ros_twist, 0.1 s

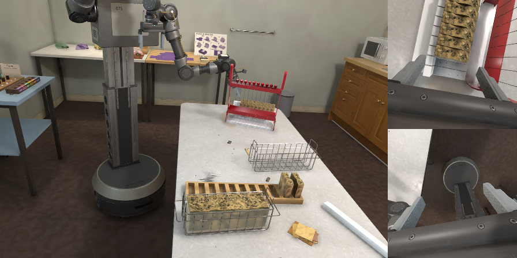R 313 44 494, 0 0 -100, 0 -100 0, 110. L 388 660 173, 36 30 -88, 64 -77 0, 96. Base. Camera 1668 -582 750, -74 51 -44, 54 84 7

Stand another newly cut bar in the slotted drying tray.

right_twist: {linear: {x: 0.000, y: 0.000, z: 0.000}, angular: {x: 0.00, y: 0.00, z: 0.00}}
right_gripper: {position: 0.110}
left_twist: {linear: {x: 0.028, y: 0.022, z: -0.061}, angular: {x: 0.00, y: 0.00, z: 0.00}}
left_gripper: {position: 0.096}
cmd_vel: {linear: {x: 0.000, y: 0.000}, angular: {z: 0.00}}
